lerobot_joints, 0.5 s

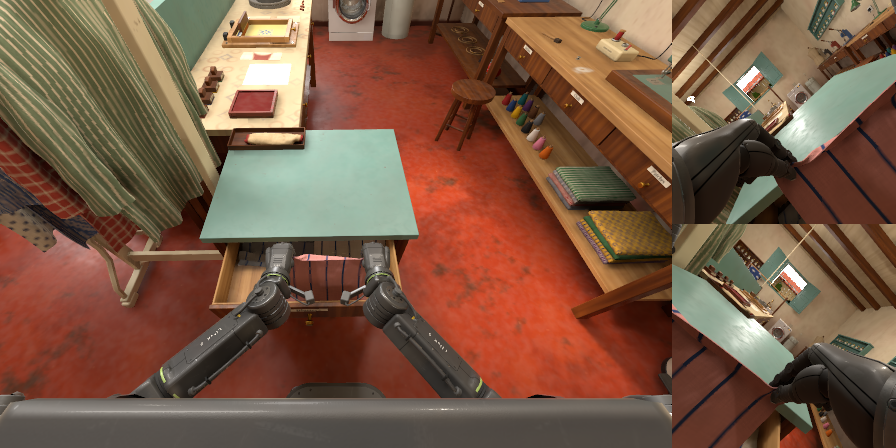R joints -5 17 -38 107 -42 -47 60, 464 -82 880, 48 0 -88, 88 1 48, 0, tips 13 34 106, 22 41 105, 7 43 107, -9 36 47, -18 35 43. L joints -1 28 -43 109 -40 -51 70, 463 123 879, 47 1 -88, -88 -1 -47, 0, tips 11 -34 106, 20 -44 106, 5 -45 107, -9 -36 47, -18 -35 43. Torso joints 845. Base. Head 0 54. Camera 124 0 1505, 58 0 -81, 0 -100 0
{"right_j1.pos": -4.8, "right_j2.pos": 16.7, "right_j3.pos": -37.8, "right_j4.pos": 106.9, "right_j5.pos": -42.3, "right_j6.pos": -47.0, "right_j7.pos": 60.3, "right_grip.pos": 0, "right_thumb_x.pos": 12.9, "right_thumb_y.pos": 33.5, "right_thumb_z.pos": 106.1, "right_index_x.pos": 22.2, "right_index_y.pos": 40.7, "right_index_z.pos": 105.1, "right_middle_x.pos": 7.4, "right_middle_y.pos": 43.3, "right_middle_z.pos": 107.4, "right_ring_x.pos": -8.8, "right_ring_y.pos": 35.8, "right_ring_z.pos": 46.8, "right_little_x.pos": -18.4, "right_little_y.pos": 35.0, "right_little_z.pos": 42.8, "left_j1.pos": -1.2, "left_j2.pos": 27.7, "left_j3.pos": -42.8, "left_j4.pos": 109.2, "left_j5.pos": -39.7, "left_j6.pos": -51.3, "left_j7.pos": 70.0, "left_grip.pos": 0, "left_thumb_x.pos": 11.3, "left_thumb_y.pos": -33.5, "left_thumb_z.pos": 105.7, "left_index_x.pos": 20.0, "left_index_y.pos": -44.1, "left_index_z.pos": 106.1, "left_middle_x.pos": 5.1, "left_middle_y.pos": -44.6, "left_middle_z.pos": 106.7, "left_ring_x.pos": -8.9, "left_ring_y.pos": -35.8, "left_ring_z.pos": 46.8, "left_little_x.pos": -18.5, "left_little_y.pos": -35.3, "left_little_z.pos": 42.5, "t1.pos": 844.7, "forward.pos": 0.0, "left.pos": 0.0, "turn_left.pos": 0.0, "pan.pos": 0.0, "tilt.pos": 54.5}

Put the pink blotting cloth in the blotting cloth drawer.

{"right_j1.pos": 0.1, "right_j2.pos": 14.9, "right_j3.pos": -37.4, "right_j4.pos": 98.0, "right_j5.pos": -38.3, "right_j6.pos": -44.4, "right_j7.pos": 59.8, "right_grip.pos": 0, "right_thumb_x.pos": 14.2, "right_thumb_y.pos": 57.6, "right_thumb_z.pos": 96.9, "right_index_x.pos": 17.2, "right_index_y.pos": 31.6, "right_index_z.pos": 101.0, "right_middle_x.pos": 3.8, "right_middle_y.pos": 30.9, "right_middle_z.pos": 100.8, "right_ring_x.pos": -9.0, "right_ring_y.pos": 36.0, "right_ring_z.pos": 46.6, "right_little_x.pos": -17.8, "right_little_y.pos": 34.2, "right_little_z.pos": 43.4, "left_j1.pos": 3.3, "left_j2.pos": 25.1, "left_j3.pos": -43.0, "left_j4.pos": 100.3, "left_j5.pos": -35.9, "left_j6.pos": -48.0, "left_j7.pos": 69.4, "left_grip.pos": 0, "left_thumb_x.pos": 14.3, "left_thumb_y.pos": -57.5, "left_thumb_z.pos": 98.0, "left_index_x.pos": 17.5, "left_index_y.pos": -32.4, "left_index_z.pos": 101.5, "left_middle_x.pos": 4.8, "left_middle_y.pos": -33.8, "left_middle_z.pos": 100.4, "left_ring_x.pos": -9.1, "left_ring_y.pos": -36.0, "left_ring_z.pos": 46.5, "left_little_x.pos": -17.9, "left_little_y.pos": -34.5, "left_little_z.pos": 43.1, "t1.pos": 844.7, "forward.pos": 0.1, "left.pos": 0.0, "turn_left.pos": 0.0, "pan.pos": 0.1, "tilt.pos": 54.4}
